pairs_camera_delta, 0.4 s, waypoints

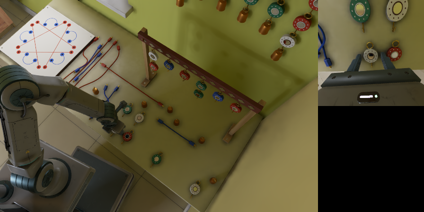R -205 108 1154, 0 36 93, 84 51 -20, 58. Base. Camera 1131, -1 -36 -93

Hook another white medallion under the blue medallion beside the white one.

position x=+0 y=+1 z=+4 rotation rx=+0.1 ry=+0.0 rz=+0.0 grip=-20 | base forward=+0 left=+0 turn_left=+0.0
